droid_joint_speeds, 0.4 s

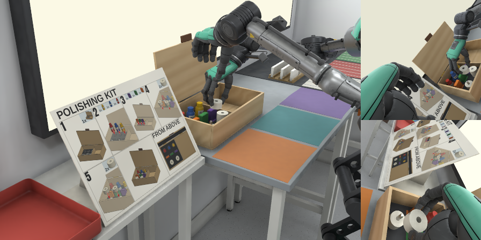R joints 61 49 -52 106 66 -58 3, 556 -111 933, 12 9 -99, 72 68 15, 33, tips 15 22 125, 24 70 125, 6 69 125, -10 43 56, -22 42 51. L joints 99 64 -70 97 122 -59 -32, 538 168 1140, 17 -32 -93, -42 83 -36, 51, tips 15 -14 125, 21 -80 125, 4 -80 125, -12 -81 122, -28 -83 110. Torso joints 235. Base. Camera 442 1135 1439, 17 -89 -42, -98 -19 0

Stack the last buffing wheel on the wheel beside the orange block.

[-0.03, -0.18, -0.08, -0.13, -0.16, 0.07, 0.04, 0.81, 0.000, 0.000, 0.000, 0.000, 0.000, 0.000, 0.000, 0.000, 0.000, 0.000, 0.000, 0.000, 0.000, 0.000, 0.000, 0.00, 0.00, 0.00, 0.00, 0.00, 0.00, 0.00, 0.46, 0.000, 0.000, 0.000, 0.000, 0.000, 0.000, 0.000, 0.000, 0.000, 0.000, 0.000, 0.000, 0.000, 0.000, 0.000, 0.000, 0.000, 0.000, 0.000]
